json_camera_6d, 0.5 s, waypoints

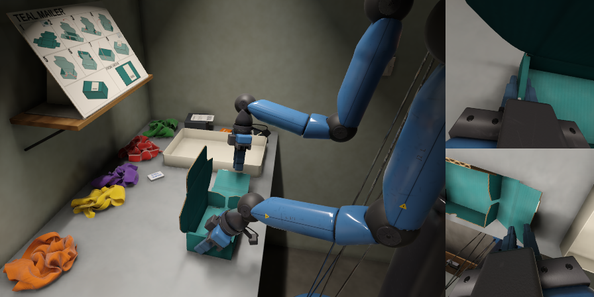R 55 64 1138, -10 97 24, -21 -25 94, 16. L -63 286 922, -62 60 50, 24 -47 85, 13. Base. Camera 1548, 1 -87 -48
{"right": {"position": [0.055, 0.064, 1.138], "rotation": [-0.972, -0.047, -0.230, -0.211, -0.254, 0.944], "gripper": 0.016}, "left": {"position": [-0.063, 0.286, 0.922], "rotation": [-0.749, -0.647, -0.143, 0.239, -0.465, 0.852], "gripper": 0.013}, "base": [0.000, 0.000, 0.000]}

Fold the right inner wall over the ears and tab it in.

{"right": {"position": [0.052, 0.091, 1.195], "rotation": [-0.962, -0.187, 0.198, 0.220, -0.102, 0.970], "gripper": 0.012}, "left": {"position": [-0.063, 0.286, 0.922], "rotation": [-0.749, -0.647, -0.143, 0.238, -0.464, 0.853], "gripper": 0.000}, "base": [0.000, 0.000, 0.000]}
